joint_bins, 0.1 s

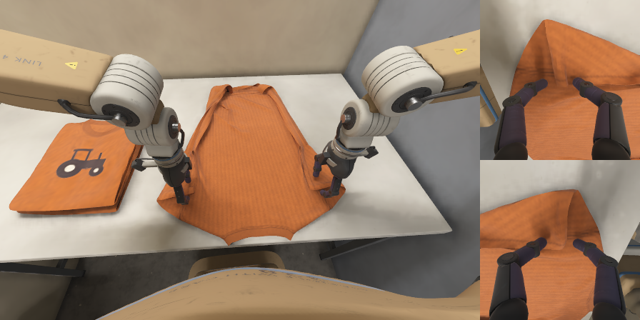R joints 114 37 -121 126 -66 4 -4, 320 -259 834, -1 0 -100, -100 1 1, 41, tips 0 -29 146, 0 29 147. L joints 108 10 -111 110 -68 8 9, 338 115 835, 0 0 -100, 100 0 0, 40, tips 0 29 146, 0 -28 147. Torso joints 429. Base. Head -6 54. Camera 101 -8 1288, 57 -6 -82, -10 -99 0

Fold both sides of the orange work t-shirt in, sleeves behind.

128 128 128 128 128 128 128 84 128 128 128 128 128 128 127 127 128 127 128 127 128 80 128 128 128 128 128 128 128 128 128 128 128 128
